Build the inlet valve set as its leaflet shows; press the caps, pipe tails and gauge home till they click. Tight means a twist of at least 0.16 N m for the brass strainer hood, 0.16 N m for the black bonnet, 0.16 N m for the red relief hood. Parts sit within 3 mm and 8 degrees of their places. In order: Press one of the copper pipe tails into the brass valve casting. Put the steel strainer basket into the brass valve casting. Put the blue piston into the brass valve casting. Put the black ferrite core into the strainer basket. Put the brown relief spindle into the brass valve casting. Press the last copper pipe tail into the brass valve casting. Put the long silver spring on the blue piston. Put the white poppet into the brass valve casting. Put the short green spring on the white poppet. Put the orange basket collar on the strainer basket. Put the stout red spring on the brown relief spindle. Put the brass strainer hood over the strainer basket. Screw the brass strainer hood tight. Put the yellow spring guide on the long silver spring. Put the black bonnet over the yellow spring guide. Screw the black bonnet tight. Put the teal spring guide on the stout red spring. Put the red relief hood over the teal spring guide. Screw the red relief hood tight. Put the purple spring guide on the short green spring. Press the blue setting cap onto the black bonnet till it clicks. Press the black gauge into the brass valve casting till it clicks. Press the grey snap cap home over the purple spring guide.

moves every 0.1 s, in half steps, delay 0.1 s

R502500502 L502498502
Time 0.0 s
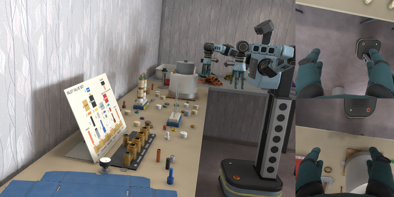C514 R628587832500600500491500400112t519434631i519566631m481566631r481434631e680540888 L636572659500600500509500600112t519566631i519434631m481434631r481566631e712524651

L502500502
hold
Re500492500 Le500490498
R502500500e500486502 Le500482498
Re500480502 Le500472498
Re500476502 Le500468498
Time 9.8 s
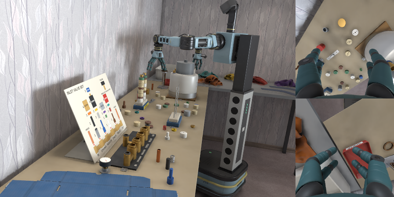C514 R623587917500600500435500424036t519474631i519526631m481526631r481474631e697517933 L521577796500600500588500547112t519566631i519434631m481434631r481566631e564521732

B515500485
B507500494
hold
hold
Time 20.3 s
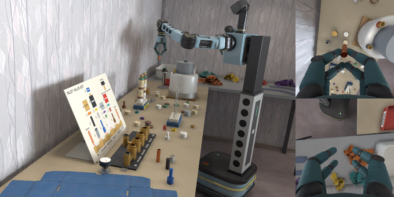C514 R690550911500600500404500529036t519474631i519526631m481526631r481474631e764519902 L534550797500600501600500506009t519511630i519486631m481494628r481506628e581519737

B448492514
B457494511
B469496508
B482498504
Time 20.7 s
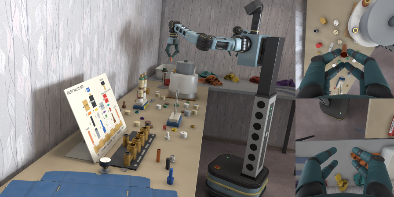C514 R704550901500600500403500525036t519474631i519526631m481526631r481474631e777519895 L553550780500600501600500509009t519511630i519486631m481494628r481506628e599519724

R494500504 Lt500490496i500517492m500508496r500492496 B494500503
B500506506
B501514512
Lr500493496 B499523519
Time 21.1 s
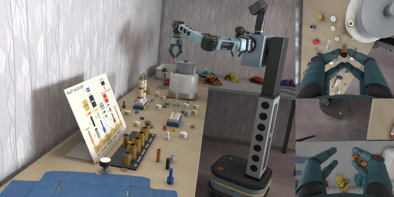C514 R703551900500600500403500523036t519474631i519526631m481526631r481474631e774519893 L554550776500600500599500511009t519511631i519486631m481494628r481506628e600519718

B497531526
B496539533
B496545539
B496550543
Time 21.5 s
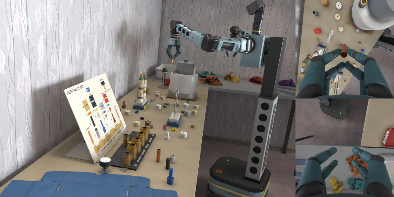C514 R687550885500600500401500515036t519474631i519526631m481526631r481474631e756519884 L548550750500600500598500519009t519511631i519486631m481494628r481506628e599519694

Li500518492r500491496 B495555547
B494559551
B494563555
B494565557
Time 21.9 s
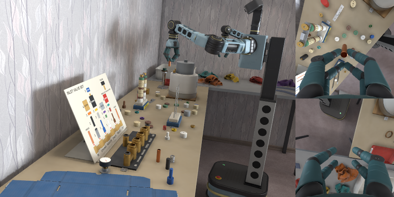C514 R660550859500600500400500501036t519474631i519526631m481526631r481474631e728519867 L542550706500600500594500533009t519511631i519486631m481494628r481506628e601519656

B493567558
B493567558
B493566557
B494564555
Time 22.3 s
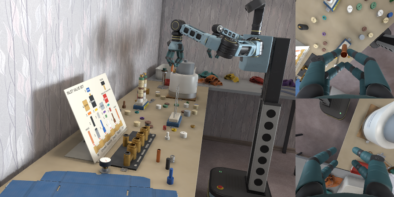C514 R633550823500600500401500484036t519474631i519526631m481526631r481474631e699519843 L544550651500600501587500549009t519511631i519486631m481494628r481506628e611519613

B494562553
B495558550
B495553546
B496548542
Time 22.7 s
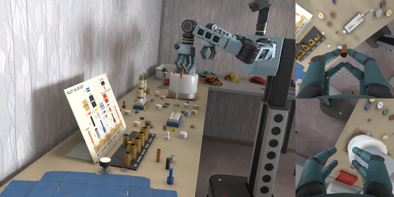C514 R616550786500600501405500469036t519474631i519526631m481526631r481474631e678519818 L554550603500600501579500562009t519511631i519486631m481494628r481506628e625519577

Li500517492r500492496 B496542537
B497535530
B498528523
B499520517
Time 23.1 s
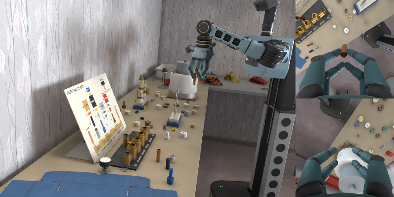C514 R607550761500600501409500459036t519474631i519526631m481526631r481474631e667519801 L565550572500600501572500570009t519511631i519486631m481494628r481506628e637519556

B500512511
hold
B505500502
B513500504
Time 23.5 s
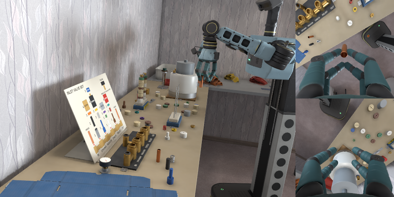C514 R605550755500600501410500457036t519474631i519526631m481526631r481474631e664519797 L567550565500600501570500572009t519511631i519486631m481494628r481506628e639519552

B523501508
B531501511
B538501513
B544502515
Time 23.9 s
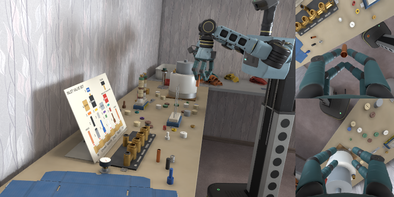C514 R593550752500600500411500454036t519474631i519526631m481526631r481474631e648519795 L560550561499600500568500573009t519511631i519486631m481494628r481506628e630519550

B549502517
B553502519
B555502520
B557503521
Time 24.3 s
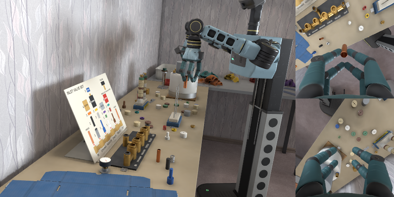C514 R567550745500600500414500450036t519474631i519526631m481526631r481474631e619519790 L544550552500600500564500577009t519511631i519486631m481494628r481506628e615519544

B557503521
B556503520
B553502519
B549502517
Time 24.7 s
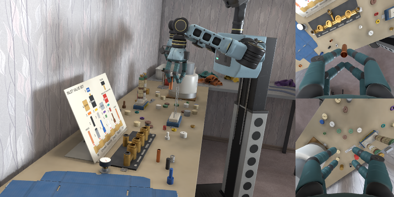C514 R538550734500600500417500444036t519474631i519526631m481526631r481474631e588519783 L528550540500600500559500581009t519511631i519486631m481494628r481506628e599519537

B544502516
B538502514
B531501511
B523500508
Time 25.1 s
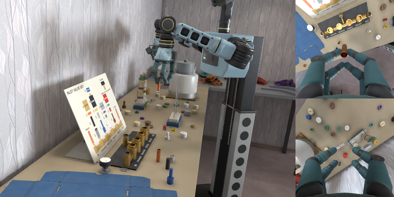C514 R518550725500600500419500441036t519474631i519526631m481526631r481474631e567519777 L516550531500600500556500583009t519511631i519486631m481494628r481506628e589519531

B515500505
hold
hold
hold
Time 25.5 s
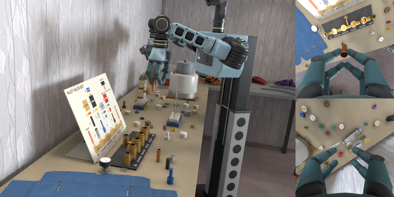C514 R512550722500600500420500440036t519474631i519526631m481526631r481474631e563519775 L512550528500600500555500584009t519511631i519486631m481494628r481506628e586519530

hold
hold
hold
hold
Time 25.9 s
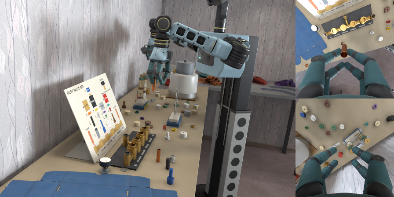C514 R512550723500600500420500440036t519474631i519526631m481526631r481474631e562519775 L513550529500600500554500584009t519511631i519486631m481494628r481506628e586519530

hold
hold
B500500498
B501501491
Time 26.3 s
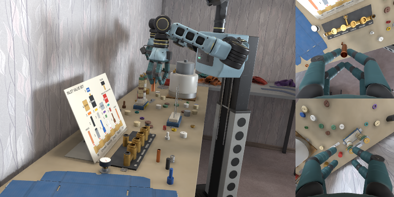C514 R513550723500600500420500440036t519474631i519526631m481526631r481474631e563519775 L513550529500600500555500584009t519511631i519486631m481494628r481506628e586519530

B501502485
B501502488
B502501489
B506502478
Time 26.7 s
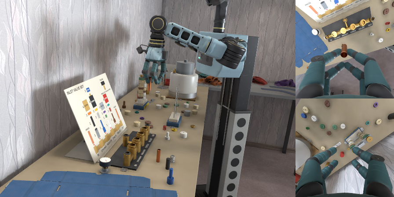C514 R514550725500600500418500442036t519474631i519526631m481526631r481474631e566519776 L508550531500600500557500582009t519511631i519486631m481494628r481506628e581519530

B511503460
B514504448
B515503445
B513503451
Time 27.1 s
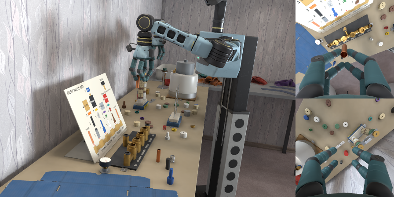C514 R519550734500600500412500453036t519474631i519526631m481526631r481474631e578519779 L489550542500600501567500574009t519511631i519486631m481494628r481506628e558519533

B509502465
B504501484
hold
hold
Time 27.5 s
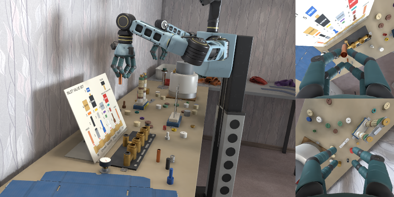C514 R523550740500600500408500461036t519474631i519526631m481526631r481474631e585519779 L477550552500600500573500568009t519511631i519486631m481494628r481506628e549519535

hold
hold
hold
hold
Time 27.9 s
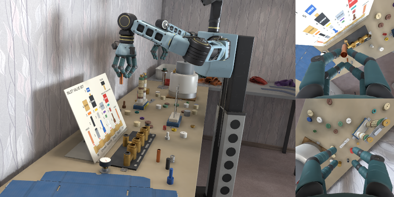C514 R523550740500600500408500460036t519474631i519526631m481526631r481474631e584519779 L477550551500600500573500569009t519511631i519486631m481494628r481506628e549519535

hold
hold
R496518516500518500500 L514514510
R488540536500536500500 L524532524
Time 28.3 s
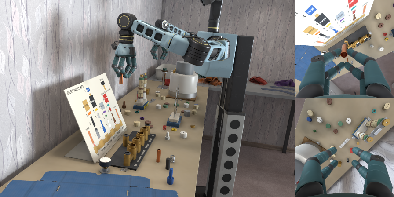C514 R523550740500600500408500461036t519474631i519526631m481526631r481474631e585519779 L478550552500600500573500569009t519511631i519486631m481494628r481506628e549519535

R480568560500562500500 L542556540500498500500
R474588578500580500500 L554572552500496500500
R472600590500592502500 L566584560
R469608598502598502500 L572592566500496502500
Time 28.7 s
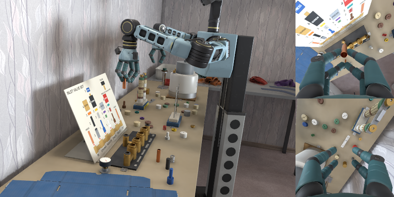C514 R520560749501600499400501492036t519474631i519526631m481526631r481474631e589520779 L483559557499600500572501569009t519511631i519486631m481494628r481506628e555522532

R467610600502602502500 L576596568
R467612602502604502500 L578598570502496500500
R465612600502604502500 L578598570502496500500
R467612600502602502500 L576598570502496500500
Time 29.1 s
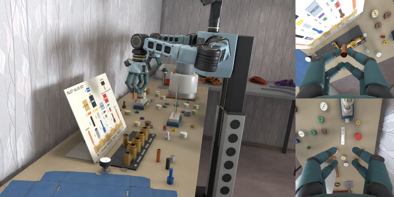C514 R514578764501600499411501545036t519474631i519526631m481526631r481474631e588520779 L494574568498600499571502571009t519511631i519486631m481494628r481506628e561525529

R467614600502602502500 L576598566502496500500
R467616600504602502500 L574596564502496500500
R467614596504598502500 L568588556
R470610588504590502500 L558580550
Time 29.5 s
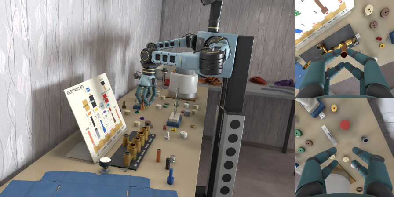C514 R509596779501600499447501585036t519474631i519526631m481526631r481474631e581520779 L506589579498600499569502572009t519511631i519486631m481494628r481506628e564529529

R476592572502574502500 L546566538502498500500
R484572552502554502500 L534552528
R492552532502534502500 L522538514
R496534516 L512528508
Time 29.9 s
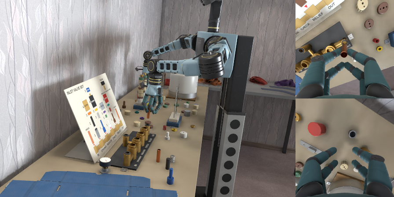C514 R505610790501600499483501599036t519474631i519526631m481526631r481474631e572522778 L512600585498600499568502573009t519511631i519486631m481494628r481506628e564532529

R500520506
hold
hold
L502500498
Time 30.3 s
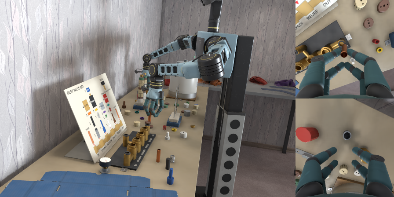C514 R504614792500600500488500599036t519474631i519526631m481526631r481474631e571523778 L513602585498600500568502573009t519511631i519486631m481494628r481506628e564532529

L502500498
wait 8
R502498496 L502500496
hold
hold
hold
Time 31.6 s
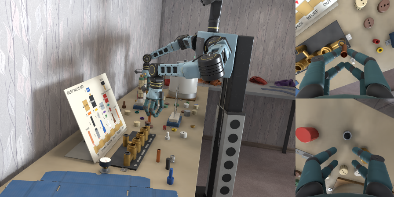C514 R504614791500600500488500599036t519474631i519526631m481526631r481474631e571523778 L513603585498600500568502573009t519511631i519486631m481494628r481506628e564532529

hold
L500500498
L498504496
L496506496
L496508494
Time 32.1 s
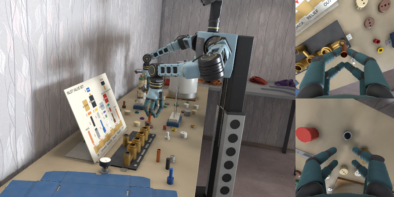C514 R504614791500600500488500599036t519474631i519526631m481526631r481474631e571523778 L513603585498600500568501573009t519511631i519486631m481494628r481506628e564532529

L496508494
L496508494
L494508494498500502500
L494506494
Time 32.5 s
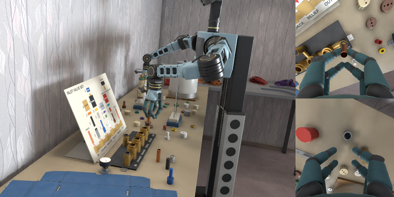C514 R504614791500600500488500599036t519474631i519526631m481526631r481474631e571523778 L512605584498600500568502573009t519511631i519486631m481494628r481506628e564533529

L496508496
L498508496
L500508498
L502508498
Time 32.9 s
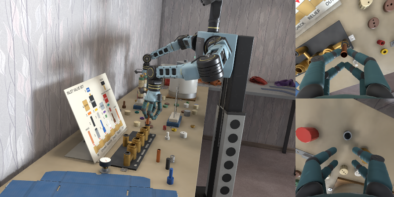C514 R504614791500600500488500599036t519474631i519526631m481526631r481474631e571523778 L511606584497600499568503573009t519511631i519486631m481494628r481506628e564533530

L502510498
L502512498
L502514498
L502516498
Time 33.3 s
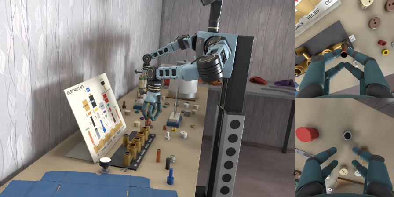C514 R504614792500600500488500599036t519474631i519526631m481526631r481474631e571523778 L511607584497600499568503573009t519511631i519486630m481494628r481506628e563534530

L502518498i500518492m500509496r500491496
L502516498
L502514498i500519491
L502510498t500489496
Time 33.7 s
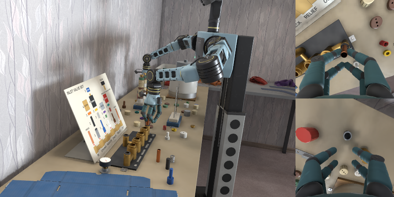C514 R504614791500600500488500599036t519474631i519526631m481526631r481474631e571523778 L511610583498600499568502573009t519511631i519486630m481494628r481506628e563535530

Li500518492
Lt500490496m500508496
hold
Li500516493m500507497r500493497
Lt500491496m500506497
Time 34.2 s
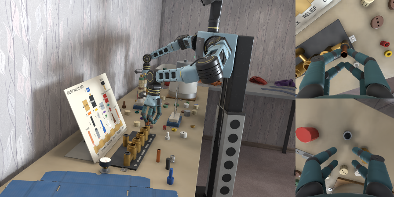C514 R504614791500600500488500599036t519474631i519526631m481526631r481474631e571523778 L511611583497600499568503573009t519512631i519486630m481494628r481506628e563535530

Lr500494497
Li500515494
L502504498t500481490i500529483m500520487r500480487
L502510500t500468479i500544463m500536469r500464469
L500514500t500462470i500550447m500542454r500458454
L500516498i500550447
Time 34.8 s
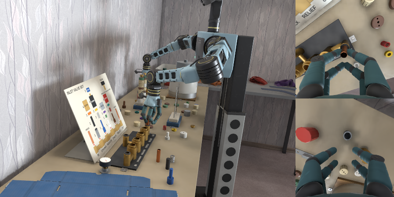C514 R504614791500600500488500599036t519474631i519526631m481526631r481474631e571523778 L511612584497600499568503573007t519510629i519487630m481496627r481505627e563536530

L502520498
L502522496t500464472
L502524496t500464471i500550448
L502524496
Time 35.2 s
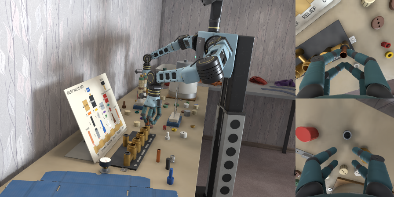C514 R505614792500600500488500599036t519474631i519526631m481526631r481474631e571523778 L511612584496600499568503573007t518509629i519487630m481496627r481504627e563536530

R498498496 L502524496
L500524496
hold
L500526494
hold
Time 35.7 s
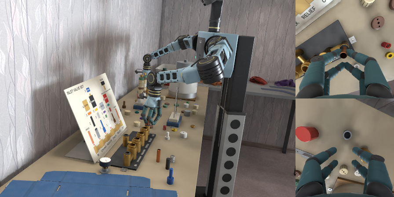C514 R505614792500600500488500599036t519474631i519526631m481526631r481474631e571523778 L511613584495600500568504573007t518509628i519486630m481496627r481504627e563536530

L500526494
hold
L498526494
L498528494
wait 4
L498528494
hold
hold
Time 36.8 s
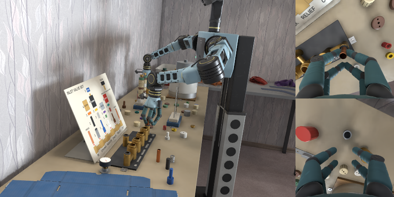C514 R505614792500600500488500599036t519474631i519526631m481526631r481474631e571523778 L511613584495600500568504573007t518509627i519486630m481496627r481504627e563536530

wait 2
L498520494
L500514494
L498508494
L498504494
L500498494
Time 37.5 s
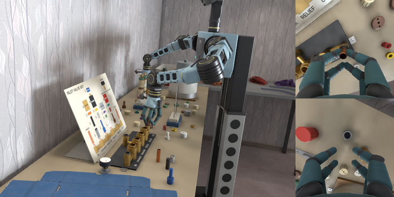C514 R504614792500600500488500599036t519474631i519526631m481526631r481474631e571523778 L511613584496600500568503573007t518509627i519486630m481496627r481504627e563536530

L500494494
L500494494
hold
hold
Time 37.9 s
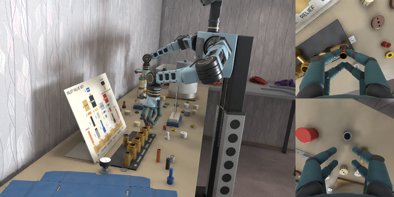C514 R504614792500600500488500599036t519474631i519526631m481526631r481474631e571523778 L511613584497600499569503573007t519509628i519486630m481496627r481504627e563536531

L502500498
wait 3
L502500498
hold
Lm500540455r500460455
Lm500539455r500461455
Lt500465473
Lm500538455r500462455
Lm500537455r500463455
Lm500536456
Lm500535456r500464456
R500500498 L502498498t500478488i500536477m500522480r500478480
R498502500 L500496496t500498499i500504499m500497500r500504500
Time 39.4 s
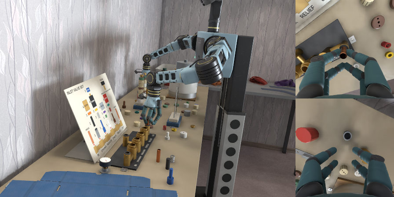C514 R504614791500600500488500599036t519474631i519526631m481526631r481474631e571523778 L511613584497600499568503573007t519509628i519486631m481495625r481504625e563536531

R494504500 L500494494t500502500i500498500m500491502r500509502
R492506500 Lt500504500i500496500m500489502r500511502
R490508500 Lt500506500i500494499m500486503r500514503
R488508500 L500496496t500508502i500495500m500488504r500513504
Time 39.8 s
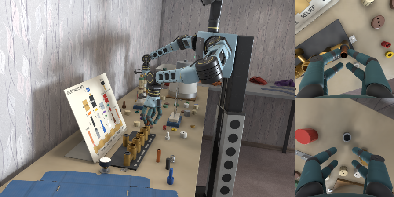C514 R503615792500600500488500599036t519474631i519526631m481526631r481474631e569523778 L511612584497600499568503573016t519514629i519482631m481485627r481515627e563536531

R490508500 Lt500509502m500491503
R490508500 Lt500505502m500494503
R490508500 L502488500m500497502r500502502
R492508500 L504464500r500501501
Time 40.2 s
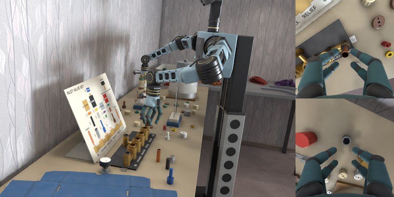C514 R501616792500600500488500599036t519474631i519526631m481526631r481474631e566524777 L511611583497600499568503573027t519522631i519479631m481476630r481523630e563536530

R492508500 L506442484500492500500m500500501r500500501
R492508500 L512428448502478500500m500501500
R492508500 L521432408502460498500r500499500
R494506500 L529450372502446498500m500501500
